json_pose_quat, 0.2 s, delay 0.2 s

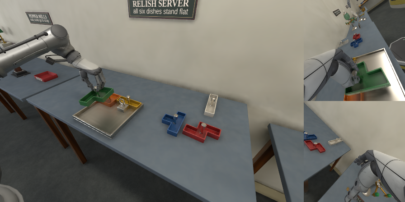R 377 -416 298, 0 0 -100, 100 0 0, 104, tips 9 -10 133, 25 112 135, 7 113 135, -11 113 131. L 595 432 151, 2 -2 -100, -17 99 -3, 13, tips 16 -35 134, 26 -64 135, 7 -64 135, -11 -59 131. Base. Head 15 36. Camera 138 23 472, 78 21 -59, 26 -97 0
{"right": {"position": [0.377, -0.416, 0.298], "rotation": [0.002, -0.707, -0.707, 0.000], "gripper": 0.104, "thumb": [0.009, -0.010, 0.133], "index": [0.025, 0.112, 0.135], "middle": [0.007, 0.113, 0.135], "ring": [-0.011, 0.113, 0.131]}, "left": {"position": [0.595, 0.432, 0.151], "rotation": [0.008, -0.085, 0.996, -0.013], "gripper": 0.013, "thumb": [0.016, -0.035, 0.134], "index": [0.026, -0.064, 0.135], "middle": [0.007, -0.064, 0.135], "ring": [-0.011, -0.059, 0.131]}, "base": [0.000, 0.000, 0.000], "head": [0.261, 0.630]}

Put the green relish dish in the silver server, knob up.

{"left": {"position": [0.574, 0.469, 0.105], "rotation": [0.001, 0.028, 1.000, -0.013], "gripper": 0.000, "thumb": [0.016, -0.054, 0.128], "index": [0.023, -0.052, 0.131], "middle": [0.006, -0.057, 0.132]}}
